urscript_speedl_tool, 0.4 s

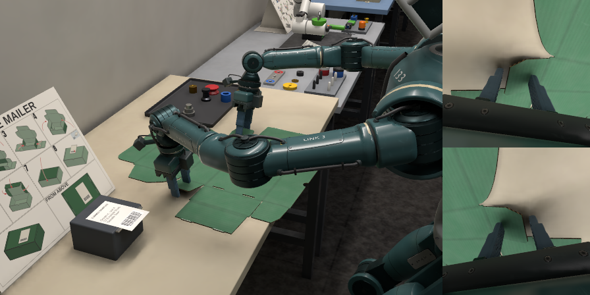R 63 727 1516, -13 97 -21, 45 25 86, 44. L -107 728 1191, 11 97 21, 46 -24 86, 44. Base. Camera 752, 0 46 89, 100 1 0

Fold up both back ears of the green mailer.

speedl(in_tool([-0.001, -0.095, -0.056, 0.12, 0.00, -0.01]), a=5) # right
rq_move(153) # right
speedl(in_tool([0.000, 0.093, -0.058, -0.13, 0.00, -0.01]), a=5) # left
rq_move(152) # left
set_base([0.000, 0.000, 0.000])
